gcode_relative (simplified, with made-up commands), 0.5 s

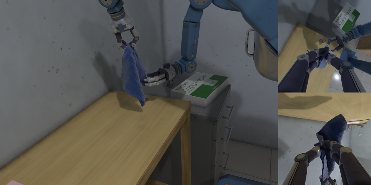R 609 14 265, 60 79 -10, -80 60 0, 0, tips 0 -9 147, 12 6 148, -12 6 148. L 646 50 436, -1 -42 -91, -93 -34 16, 0, tips 0 5 146, 12 -6 147, -12 -5 147. Camera 156 868 664, 46 -78 -42, -88 -46 -11

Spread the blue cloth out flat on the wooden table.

T1 M100 (thumb) 0.0 20.0 -12.1
T1 M100 (index) 0.0 -15.9 -8.1
T1 M100 (middle) 0.0 -16.7 -8.3
